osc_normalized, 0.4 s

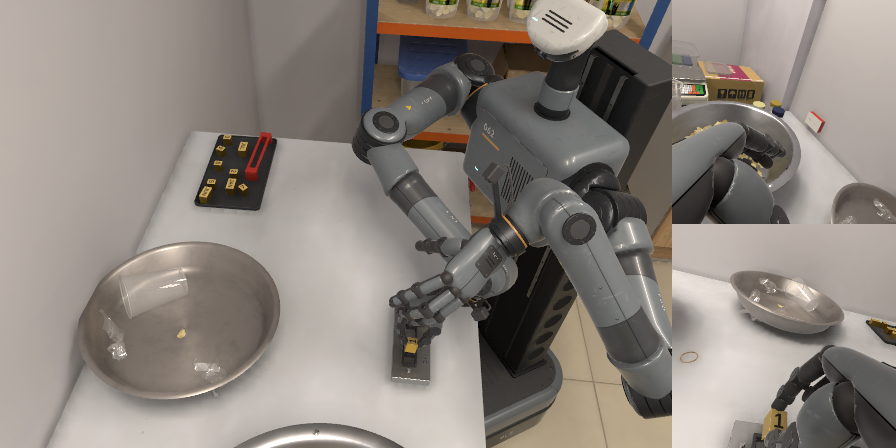R 403 162 96, 30 23 -92, 68 -73 4, 6, tips 17 31 123, 25 62 125, 6 45 63, -14 43 56. L 479 221 417, 53 -57 -62, -70 -71 6, 96, tips 17 13 122, 29 -106 123, 6 -107 125, -18 -107 121. Base. Camera 815 662 1109, -29 -62 -73, -91 41 1

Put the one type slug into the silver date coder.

[-0.011, 0.052, -0.066, 0.003, -0.002, 0.017, 1.00, 0.000, 0.000, 0.000, 0.000, 0.000, 0.000, 0.000, 0.000, 0.000, 0.000, 0.000, 0.000, 0.000, 0.000, 0.000, 0.000, 0.000, 0.000, -1.00, 0.000, 0.000, 0.000, 0.000, 0.000, 0.000, 0.000, 0.000, 0.000, 0.000, 0.000, 0.000, 0.000, 0.000, 0.000]
